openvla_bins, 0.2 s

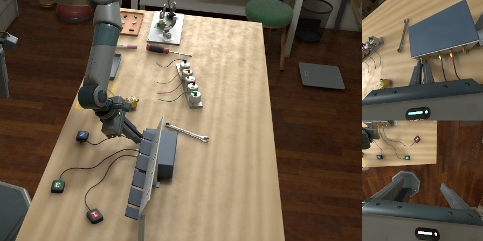R -458 -26 1170, -8 78 63, -27 59 -76, 128. L -146 59 1671, 46 50 73, -10 85 -52, 7. Camera 1136, 8 -78 -63

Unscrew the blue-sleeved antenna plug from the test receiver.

128 128 128 128 128 128 255 128 128 128 71 121 128 0
